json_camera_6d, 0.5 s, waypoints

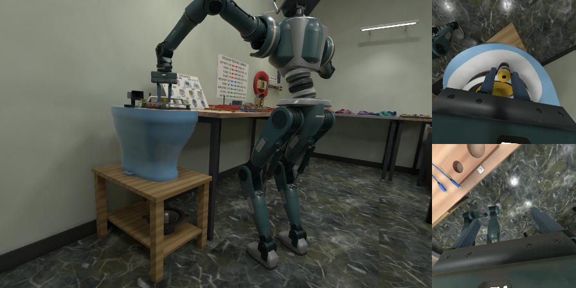R 494 -442 1558, -5 98 17, 86 -5 51, 110. L -237 -203 997, -5 98 18, -99 -2 -13, 33. Base. Camera 846, 5 -98 -18
{"right": {"position": [0.494, -0.442, 1.558], "rotation": [-0.506, -0.174, 0.845, 0.862, -0.050, 0.505], "gripper": 0.110}, "left": {"position": [-0.237, -0.203, 0.997], "rotation": [0.120, 0.185, -0.975, -0.992, -0.023, -0.126], "gripper": 0.033}, "base": [0.000, 0.000, 0.000]}

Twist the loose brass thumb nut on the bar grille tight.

{"right": {"position": [0.494, -0.442, 1.558], "rotation": [-0.519, -0.178, 0.836, 0.854, -0.051, 0.518], "gripper": 0.110}, "left": {"position": [-0.237, -0.204, 0.998], "rotation": [0.013, 0.181, -0.983, -0.999, -0.042, -0.020], "gripper": 0.000}, "base": [0.000, 0.000, 0.000]}
